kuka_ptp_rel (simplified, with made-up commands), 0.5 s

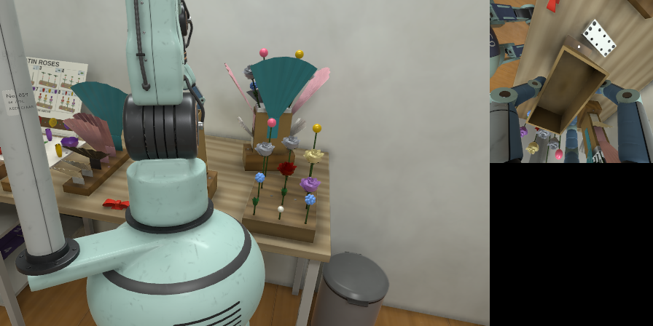R joints 21 -4 135 -2 37 19, 285 -131 202, 4 -9 -99, 78 -62 9, 66, tips 0 -50 147, 31 19 146, -31 19 146. Torso joints 273. Base. Camera -608 153 570, 77 -43 -47, -45 -89 7

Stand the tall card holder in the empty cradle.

PTP_REL {A1 5.00, A2 6.67, A3 -3.72, A4 7.41, A5 1.23, A6 -10.97}
GRIP(51.3)
